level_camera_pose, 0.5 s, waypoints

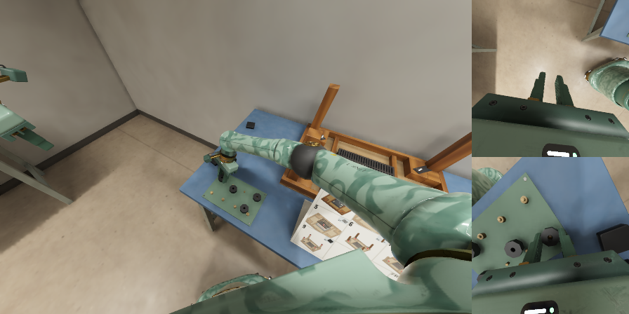R -63 614 394, -21 96 -15, -58 0 81, 32. L -493 281 285, -10 98 19, 87 18 -46, 21. Base. Head -15 50. Camera 640, 0 77 64, 100 0 0
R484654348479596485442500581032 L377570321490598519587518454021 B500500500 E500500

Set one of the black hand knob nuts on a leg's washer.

R484646348479597485442500581001
